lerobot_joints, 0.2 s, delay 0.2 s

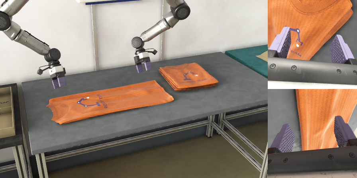R joints 8 47 -81 100 45 -72 -46, 81 -261 898, -48 -8 -87, -83 -27 49, 81. L joints 18 52 -103 103 49 -51 -7, 30 271 904, -49 -7 -87, 83 27 -49, 80. Torso joints 674. Base. Camera -1640 406 1718, 84 -29 -46, -33 -94 -1
{"right_j1.pos": 7.7, "right_j2.pos": 46.8, "right_j3.pos": -80.5, "right_j4.pos": 100.0, "right_j5.pos": 45.3, "right_j6.pos": -71.6, "right_j7.pos": -46.0, "right_grip.pos": 86, "left_j1.pos": 18.0, "left_j2.pos": 52.3, "left_j3.pos": -102.6, "left_j4.pos": 103.1, "left_j5.pos": 49.0, "left_j6.pos": -51.1, "left_j7.pos": -7.2, "left_grip.pos": 85, "t1.pos": 673.9, "forward.pos": 0.0, "left.pos": 0.0, "turn_left.pos": 0.0}

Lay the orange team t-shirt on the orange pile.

{"right_j1.pos": 8.4, "right_j2.pos": 42.5, "right_j3.pos": -85.5, "right_j4.pos": 103.8, "right_j5.pos": 35.3, "right_j6.pos": -74.6, "right_j7.pos": -49.2, "right_grip.pos": 96, "left_j1.pos": 7.6, "left_j2.pos": 50.6, "left_j3.pos": -97.5, "left_j4.pos": 108.5, "left_j5.pos": 31.6, "left_j6.pos": -52.5, "left_j7.pos": 18.1, "left_grip.pos": 96, "t1.pos": 673.9, "forward.pos": -0.1, "left.pos": -0.2, "turn_left.pos": 0.0}
